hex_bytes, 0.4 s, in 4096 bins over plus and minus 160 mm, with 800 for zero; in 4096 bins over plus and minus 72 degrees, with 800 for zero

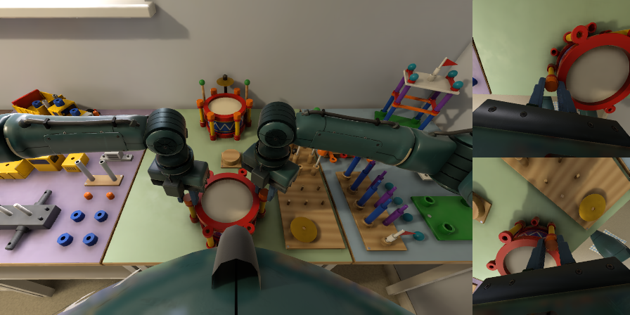R 70 437 280, 0 100 0, 78 0 -63, 24. L -115 437 263, 0 100 1, 98 0 -19, 24. Base. Head 0 48. Camera 544, 0 74 67, 100 0 0

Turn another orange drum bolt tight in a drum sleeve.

8027FA8048027F9AB6DD38008068037F27FDAB2DD3800800800800800
